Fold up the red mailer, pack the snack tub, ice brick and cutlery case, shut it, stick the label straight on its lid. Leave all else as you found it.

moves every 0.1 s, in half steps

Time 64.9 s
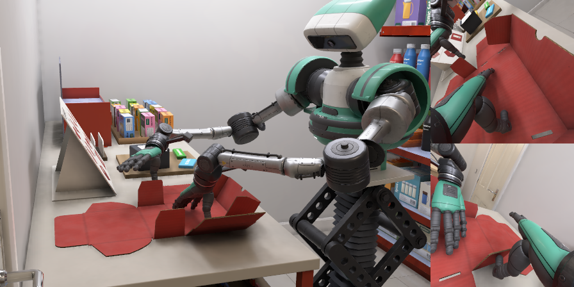C513 R454613597498587450468452418096t515515607i527643597m505653601r482645598l462624584e527586691 L494629568503599490541489409096t515481606i526356596m497341594r483353595l462376585e572572511

R519506449519478527500
R516508450504486512500
R513516451
R510522454
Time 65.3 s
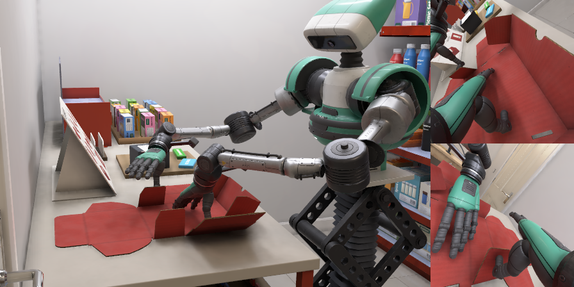C513 R458614588492590456484456412096t515515607i527643597m505653601r482645598l462624584e524585686 L494629568503599490541489409096t515481606i526356596m497341594r483353595l462376585e572572511

R508528460498500499500
R505532467
R501536477
R501534481
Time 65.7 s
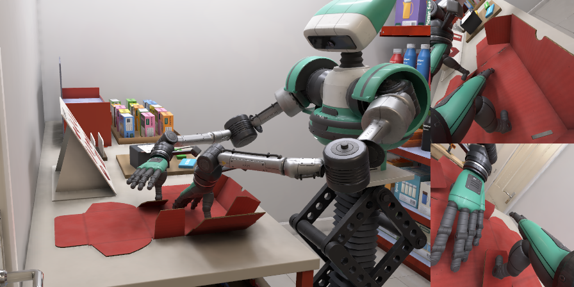C513 R460619581492589456484455412096t516515607i527643597m505653601r482645598l462624584e525587681 L494629568503599490541489409096t515481606i526356596m497341594r483353595l462376585e572572511

R499528487
R499522491
R496514494
R494506498
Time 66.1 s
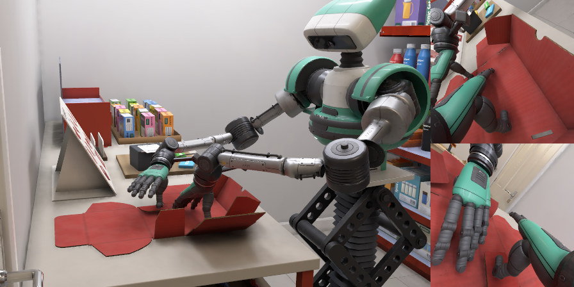C513 R461624579492589456484455412096t516516607i527643597m505653601r482645598l462624584e525589679 L494629568503599490541489409096t515481606i526356596m497341594r483353595l462376585e572572511

R495480502
R494456510
R485440531
R479440552e491472542
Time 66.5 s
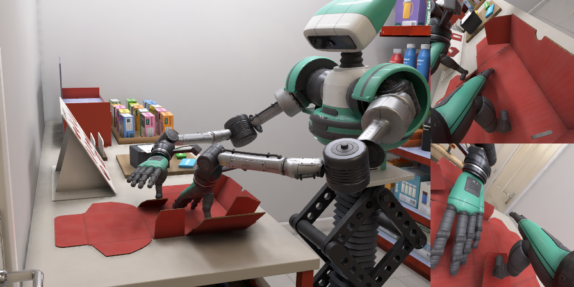C513 R460616582492589456484455412096t516515607i527643597m505653601r482645598l462624584e524586683 L494629568503599490541489409096t515481606i526356596m497341594r483353595l462376585e572572511

R473456576505504498500
R473474593508506497500
R490500608505498498500
R510516619503488499500
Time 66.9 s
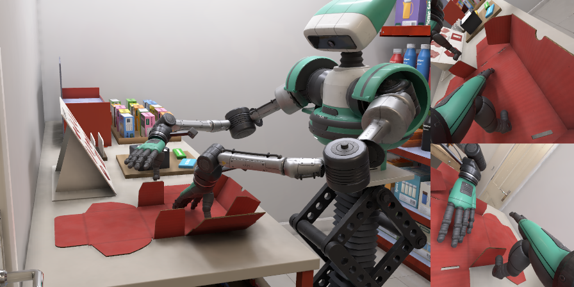C513 R456609598491591459481458411096t516515607i527643597m505653601r482645598l462624584e526582695 L494629568503599490541489409096t515481606i526356596m497341594r483353595l462376585e572572511

R523526622505486498500
R526526621512490496500e539482579
R527528619521500496500e540466581
R526530615528510496500e544456583
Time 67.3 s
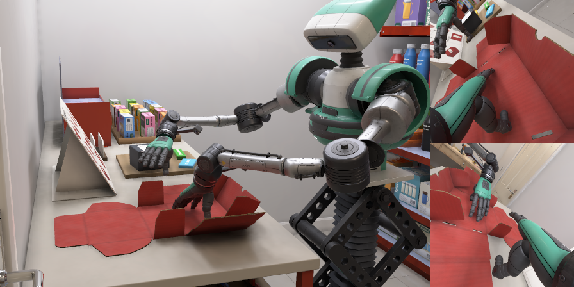C513 R462613624494593464488463408096t516515607i527643597m505653601r482645598l462624584e534579712 L494629568503599490541489409096t515481606i526356596m497341594r483353595l462376585e572572511

R525536597533526498500
R523544576536540502500
R517544554535544504500
R512542539530540506500
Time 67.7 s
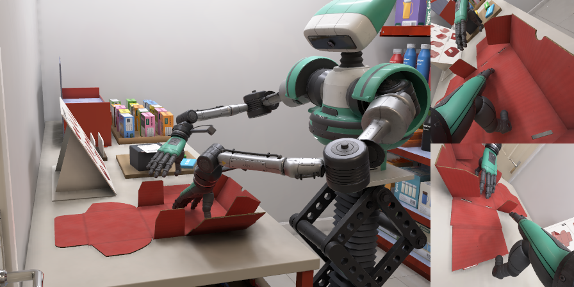C513 R468622645488599491464488408096t516515607i527643597m505653601r482645598l462624584e543568726 L494629568503599490541489409096t515481606i526356596m497341594r483353595l462376585e572572511

R505542524524528505500
R502540512519518506500
R499536502512508503500
R498528499
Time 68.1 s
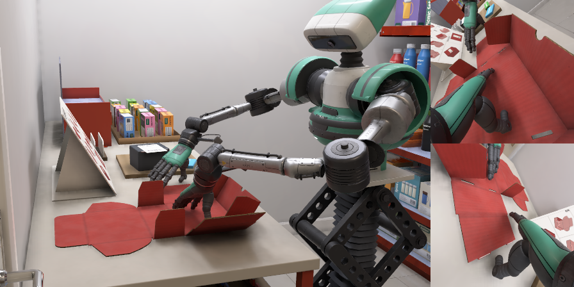C513 R470629650484599507451498413096t516515607i527643597m505653601r482645598l462624584e545568727 L494629568503599490541489409096t515481606i526356596m497341594r483353595l462376585e572572511

R496518498503500499500
hold
hold
R497508490
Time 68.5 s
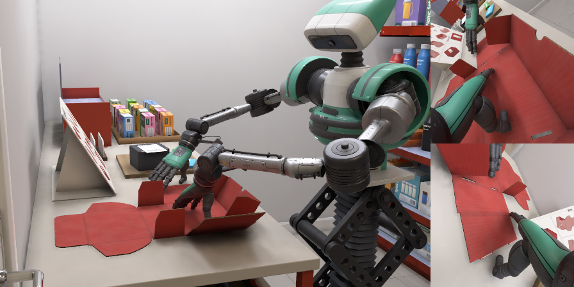C513 R470630650484598508451499413096t515516607i527643597m505653601r482645598l462624584e544568727 L494629568503599490541489409096t515481606i525356596m497341594r482353595l462376585e572572511

R499506482
R501506477
R504506476
R501506481
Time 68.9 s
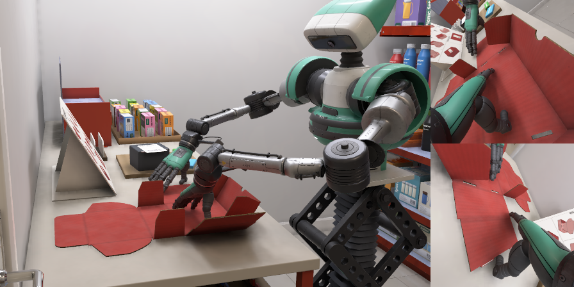C513 R471630646485598508451500413096t514516607i527643597m505653601r482645598l462624584e543570725 L494629568503599490541489409096t515481606i525356596m497341594r482353595l462376585e572572511

hold
hold
R497506490
R498506488
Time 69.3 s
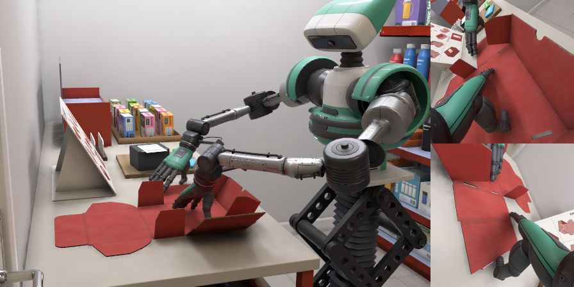C513 R471630646484598508451500413096t513514607i527643597m505653601r482645598l462624584e543570725 L494629568503599490541489409096t515481606i525356596m497341594r482353595l462376585e572572511

hold
R500506489498500499500
hold
R497506490
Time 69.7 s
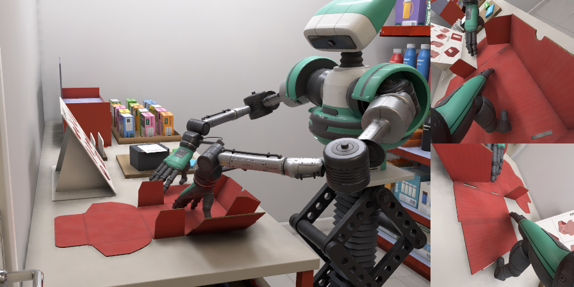C513 R471630645484598508451499413096t512514607i527643597m505653601r482645598l462624584e543570725 L494629568503599490541489409096t515481606i525356596m497341594r482353595l462376585e572572511

R497506490496500498500
R497502490480500492500
R499498493460500486500
R498496495450500484500
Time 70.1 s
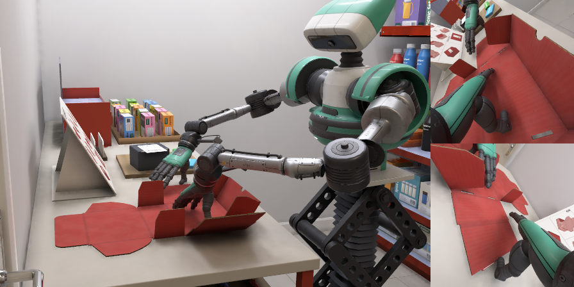C513 R471629645490599491451487414096t511514607i527643597m505653601r482645598l462624584e545569727 L494629568503599490541489409096t515481606i525356596m497341594r482353595l462376585e572572511

R498496495449500483500
R496496494449500481500
R496496494449502481500
R496494494452502485500
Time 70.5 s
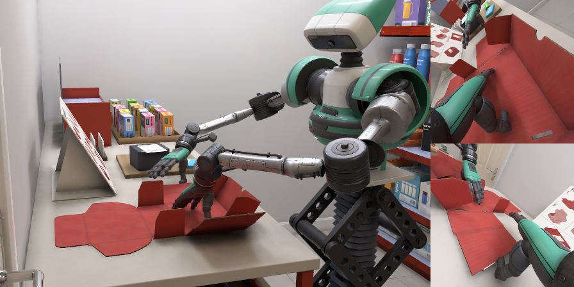C513 R471626645501591458448464422096t511514607i527643597m505653601r482645598l462624584e549571728 L494629568503599490541489409096t515481606i525356596m497341594r482353595l462376585e572572511

R497490492460500488500
R497484490468500489500
R499480487473500491500
R501476481483502495500
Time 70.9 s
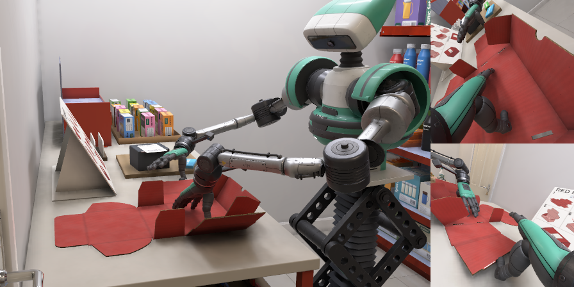C513 R471622645506580440445453431096t511514607i527643597m505653601r482645598l462624584e551577726 L494629568503599490541489409096t515481606i525356596m497341594r482353595l462376585e572572511

R502472473
R506470466
R509468458
R510470454
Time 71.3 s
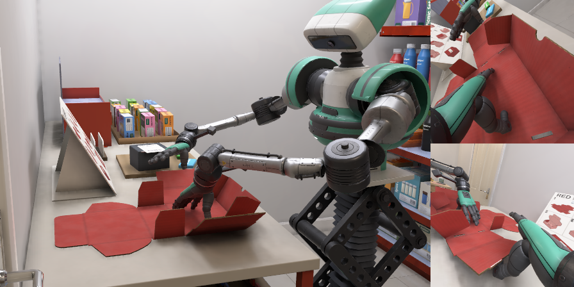C513 R473616639506579439445452432096t515515607i527643597m505653601r482645598l462624584e551576727 L494629568503599490541490409096t515482606i526356596m497341594r483354595l462376585e572572511

R507468462499498502500e490484503
R509478467503484510500
R512482470504468521500
R514486471506460528500
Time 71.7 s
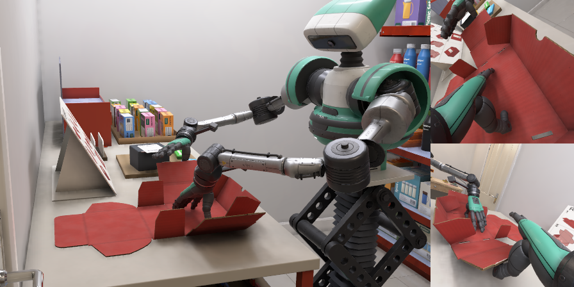C513 R476611633507581442461448424096t515515607i527643597m505653601r482645598l462624584e549575726 L494629568503599490541489409096t515482606i526355596m497341594r483353595l462376585e572572511

R514484471508458529500
R505478467517458527500
R496470462527456524500
R491466458531454524500
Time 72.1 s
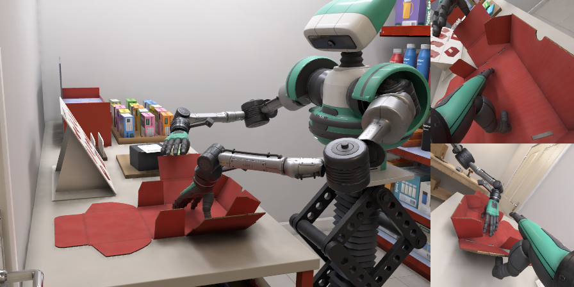C513 R478605626507589456498456410096t516515607i527643597m505653601r482645598l462624584e540577719 L494629568503599490541489409096t515482606i526355596m497341594r483353595l462376585e572572511

R494466456528458522500
R502464449518474514500
R509464445
R507476462
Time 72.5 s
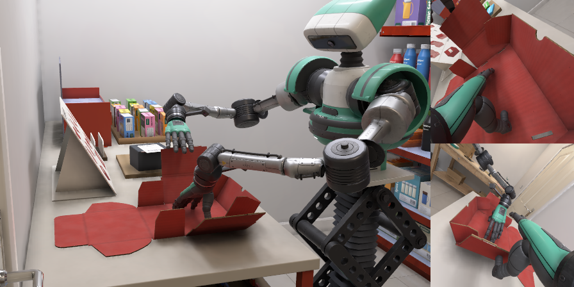C513 R479598617505594467516467407096t516515607i527643597m505653601r482645598l462624584e530576709 L494629568503599490541489409096t515482606i526355596m497341594r483353595l462376585e572572511

R497492490500500500500
R484500534e506488518
R470496563503500499500e507480525
R455472546517496505500
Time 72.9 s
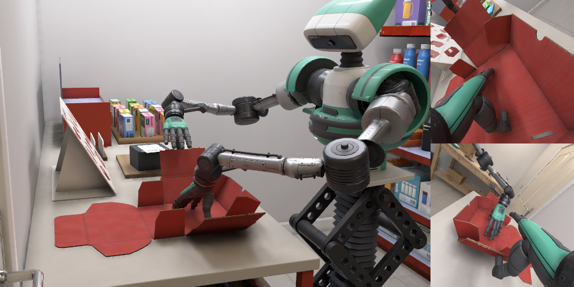C513 R476597625505595469516468406096t516515607i527643597m505653601r482645598l462624584e531573711 L494629568503599489541489409096t515482606i526355596m497341594r483353595l462376585e572572511

R447452502534492512500
R439468443538494518500
R436502402534498523500
R439524391530498523500
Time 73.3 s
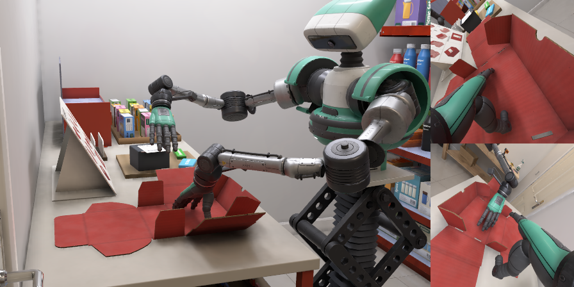C513 R464592614493600493522495403096t516515607i527643597m505653601r482645598l462624584e519567696 L494629568503599490541489409096t515482606i526355596m497341594r483353595l462376585e572572511

R445524397523498522500
R454522412518498518500
R463518431515498515500
R476512458509500510500
